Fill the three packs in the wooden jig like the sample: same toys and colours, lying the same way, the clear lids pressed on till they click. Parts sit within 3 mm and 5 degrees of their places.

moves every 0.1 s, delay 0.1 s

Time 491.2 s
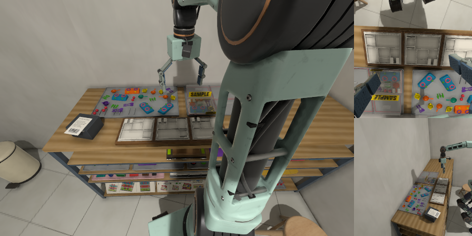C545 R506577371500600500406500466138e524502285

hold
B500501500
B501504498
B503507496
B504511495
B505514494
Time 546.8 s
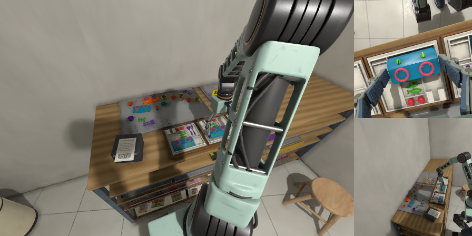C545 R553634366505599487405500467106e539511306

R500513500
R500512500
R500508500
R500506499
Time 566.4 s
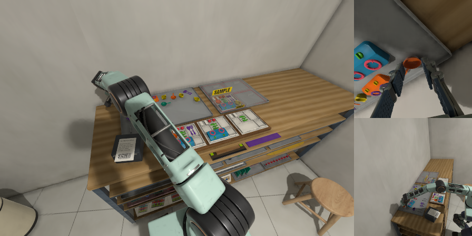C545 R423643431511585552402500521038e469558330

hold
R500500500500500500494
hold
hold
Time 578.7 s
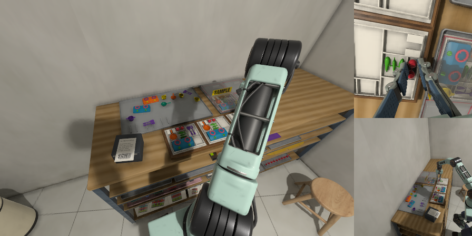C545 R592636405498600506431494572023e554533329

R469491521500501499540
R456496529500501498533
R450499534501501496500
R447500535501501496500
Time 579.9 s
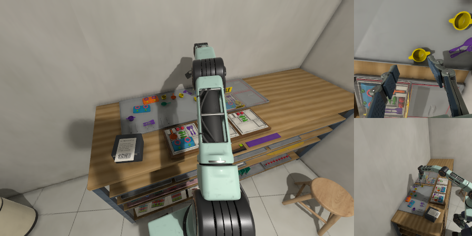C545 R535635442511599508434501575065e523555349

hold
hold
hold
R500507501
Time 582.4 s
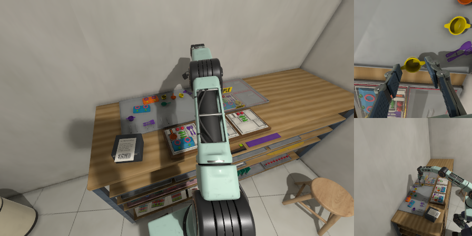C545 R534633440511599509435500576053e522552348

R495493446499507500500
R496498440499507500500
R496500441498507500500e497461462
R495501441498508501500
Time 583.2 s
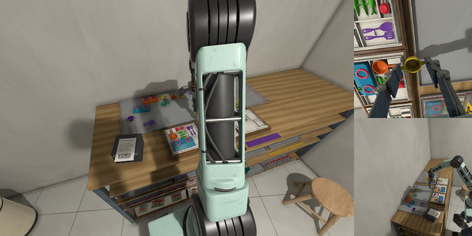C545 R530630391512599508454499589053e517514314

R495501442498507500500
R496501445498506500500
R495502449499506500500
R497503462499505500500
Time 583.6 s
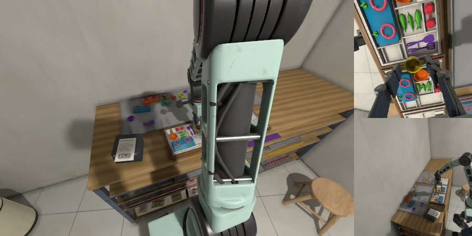C545 R528631363513599506465499594053e518504292

R498503476
R499503490
hold
R500500500
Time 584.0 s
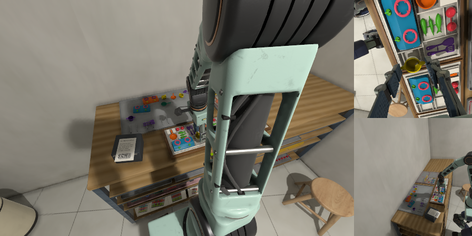C545 R527632356513599505466500594053e519503288

hold
R500501500
R500506500500501500500
R500511500
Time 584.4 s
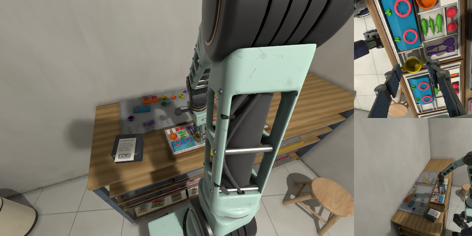C545 R527633356513599505467500594053e519504289

R500512500
R500509500
R500505500
R499503500500500500510
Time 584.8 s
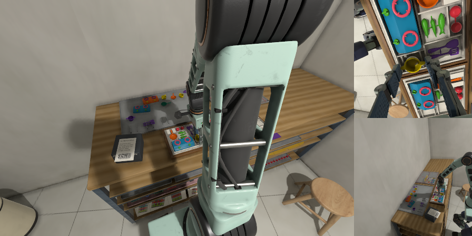C545 R527637356513599504467500594053e518504292

R499502500500500500505
hold
hold
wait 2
R500490500
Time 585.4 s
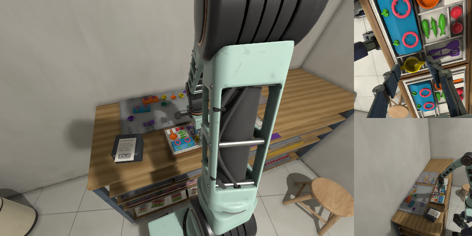C545 R527637356513599504467500594058e518505292

R497482501500500501474
R481486509499500503500
R463496518497500506500
R449501525496499509500
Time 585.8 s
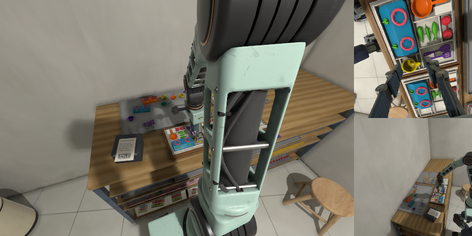C545 R521632359510599504467500594044e518504290

R441500528496498511500
R439500528496499513500
R439500528496499514500
R439500529496498514500
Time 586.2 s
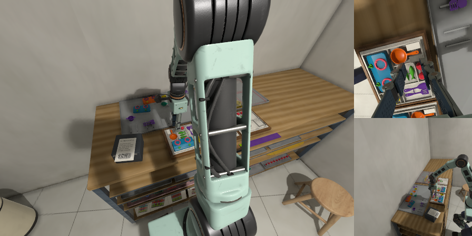C545 R492632372491599496465501594032e511510305

R440501529496499514500
R441502528496499513500
R444503526497499512500
R458506519498499509500
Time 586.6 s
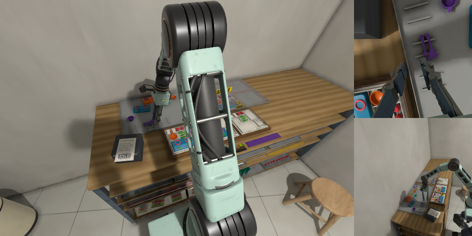C545 R469632382475596489463501593032e508518316

R474508513499500506500
R489505506
hold
R500500500
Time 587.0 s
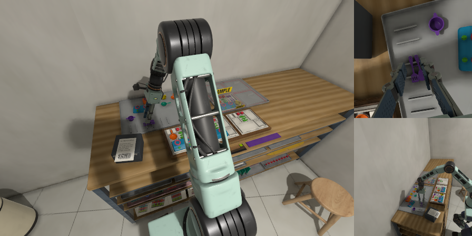C545 R459635387469594487463501593032e505524324

hold
R501502500
R500509501
R499517502500501500500
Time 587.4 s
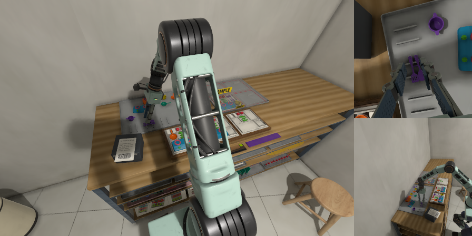C545 R459636387468594487463500593032e505525325

R499517501
R499512500
R500507500
R500505500
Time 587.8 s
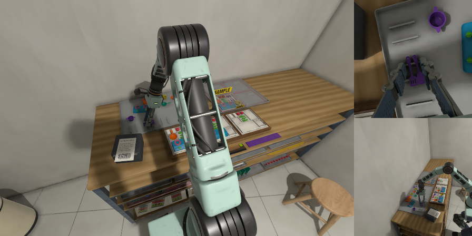C545 R459642388468594488464500593032e504527327

hold
hold
R500500500500500500486
hold
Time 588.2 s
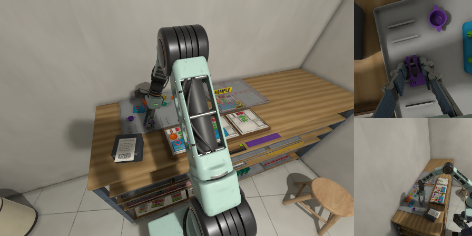C545 R459643388468594488464500593032e504527327

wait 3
R500500500500500500497
hold
hold
R500489500
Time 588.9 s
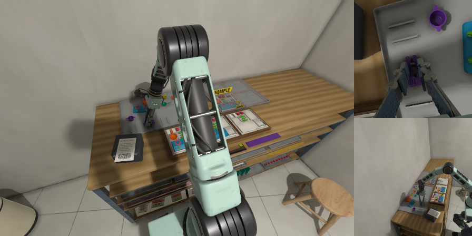C545 R459643388468594488464500593020e504527327

R502477500500499500500
R515475500501494499500
R531481500502488498500
R547489500502483498500
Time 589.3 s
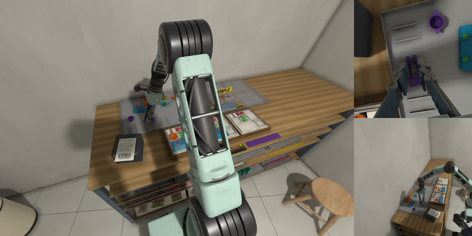C545 R462635388469594487460499592020e506524324

R557495499503478497500
R560499500502475496500
R560500500502474496500
R561501500501472497500
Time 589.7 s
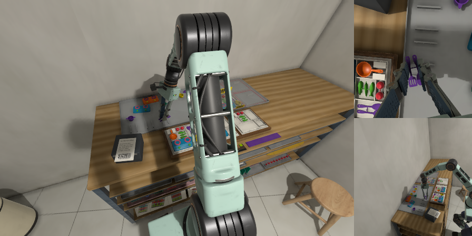C545 R488632388479596483430498571020e516522324

R562500499500471497500
R561501499499471497500
R562501499499471498500e522506506
R560500500498471498500e522506506
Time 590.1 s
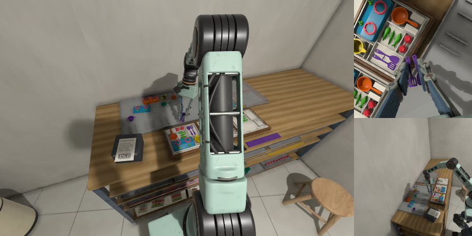C545 R513632388490597477408500539020e522523326

R562499500497471498500
R561500500496473499500
R562501500496474499500
R559501499496476500500
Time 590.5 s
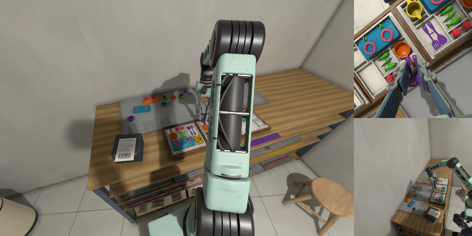C545 R543632388503596471400501493020e534527329

R553502499496480500500
R539504500497486499500
R524505500498491499500
R511504500
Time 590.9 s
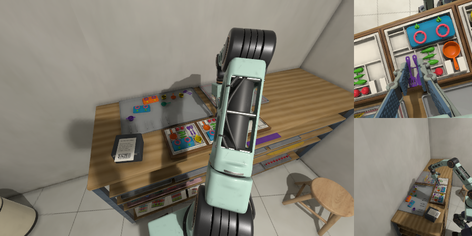C545 R562633387510594469405500468020e540530331

hold
hold
hold
R500505500500499500500
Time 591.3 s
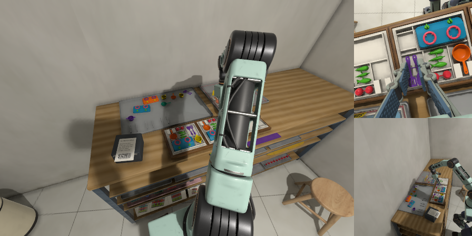C545 R565634387512594468407500464020e541531332

R500511500
R500511499
R500508499
R500505500
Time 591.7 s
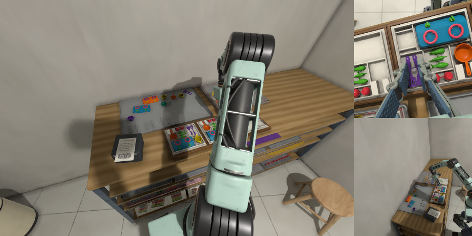C545 R565637387512594468407500464020e541532333

R500504500500500500504
hold
hold
hold
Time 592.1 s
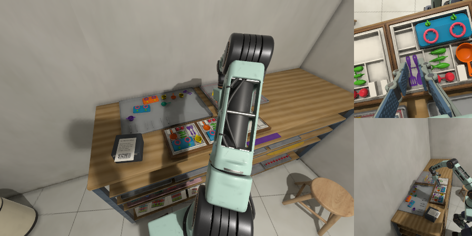C545 R565639387512594468407500464024e541532333

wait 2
R500487500
R497477501500500500540
R481481506502501500540
R462491511503501500540
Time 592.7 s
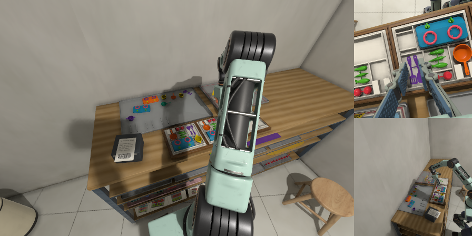C545 R565634387512594468407500464024e540530332

R448498515504502501540
R442500517506503501540
R439500518507503501540
R438500517507503502540
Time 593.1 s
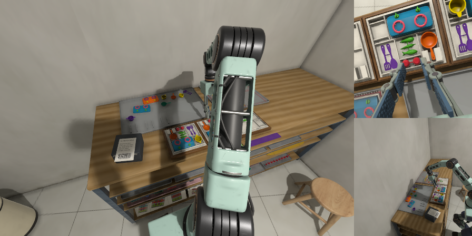C545 R544632393511596475406502467041e532528331

R437500518508503502540
R437500518508503502540
R438500517508503502536
R438501518508503503500
